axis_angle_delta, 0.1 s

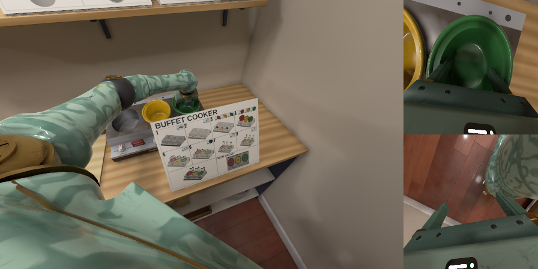R 84 -323 558, -26 0 -97, -1 100 0, 110. L 613 435 948, 24 29 -93, 75 -66 -1, 84. Base. Head 30 50. Camera 106 39 1461, 56 32 -77, 50 -87 0

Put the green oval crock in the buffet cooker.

right position: 0.0 0.0 0.0
left position: -0.1 -0.1 -1.1; gripper: 9.8
base: 0.0 0.0 0.0
